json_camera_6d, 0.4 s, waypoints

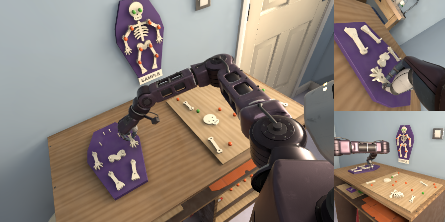R -145 107 775, 2 62 78, -87 41 -30, 2, tips 12 28 104, 13 49 105, 6 37 60, -8 34 53, -18 33 48. Base. Camera 640, -13 -71 -69
{"arm": {"position": [-0.145, 0.107, 0.775], "rotation": [0.501, 0.672, -0.546, -0.865, 0.405, -0.296], "gripper": 0.002, "thumb": [0.012, 0.028, 0.104], "index": [0.013, 0.049, 0.105], "middle": [0.006, 0.037, 0.060], "ring": [-0.008, 0.034, 0.053], "little": [-0.018, 0.033, 0.048]}, "base": [0.000, 0.000, 0.000]}

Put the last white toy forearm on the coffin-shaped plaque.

{"arm": {"position": [-0.144, 0.120, 0.788], "rotation": [0.493, 0.667, -0.558, -0.870, 0.400, -0.290], "gripper": 0.000, "thumb": [0.012, 0.031, 0.104], "index": [0.013, 0.046, 0.105], "middle": [0.006, 0.037, 0.060], "ring": [-0.008, 0.034, 0.053], "little": [-0.017, 0.033, 0.047]}, "base": [0.000, 0.000, 0.000]}
